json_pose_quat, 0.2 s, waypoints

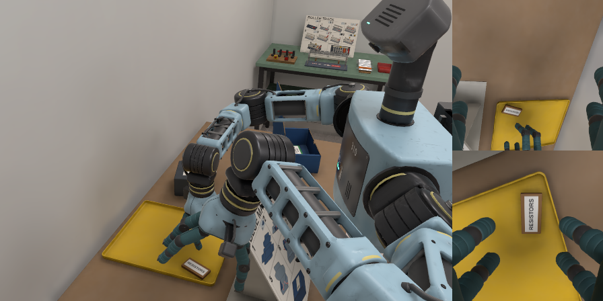R 432 -28 137, -1 -1 -100, 51 86 -1, 54, tips 19 -35 131, 19 35 131, -19 35 131, -19 -35 131. L 390 251 329, 35 0 -94, 94 0 35, 112, tips 18 66 131, 19 -65 131, -19 -66 131, -19 66 131. Base. Camera 335 701 795, 5 -87 -49, -100 -8 4
{"right": {"position": [0.432, -0.028, 0.137], "rotation": [0.005, -0.265, -0.964, 0.005], "gripper": 0.054, "thumb": [0.019, -0.035, 0.131], "index": [0.019, 0.035, 0.131], "middle": [-0.019, 0.035, 0.131], "ring": [-0.019, -0.035, 0.131]}, "left": {"position": [0.390, 0.251, 0.329], "rotation": [0.124, 0.696, 0.696, 0.127], "gripper": 0.112, "thumb": [0.018, 0.066, 0.131], "index": [0.019, -0.065, 0.131], "middle": [-0.019, -0.066, 0.131], "ring": [-0.019, 0.066, 0.131]}, "base": [0.000, 0.000, 0.000]}

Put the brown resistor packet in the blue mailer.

{"right": {"position": [0.432, -0.021, 0.136], "rotation": [0.001, -0.257, -0.966, 0.002], "thumb": [0.019, -0.034, 0.131], "middle": [-0.019, 0.036, 0.131]}, "left": {"position": [0.390, 0.249, 0.329], "rotation": [0.121, 0.694, 0.699, 0.126], "thumb": [0.018, 0.066, 0.132], "index": [0.019, -0.066, 0.131]}}
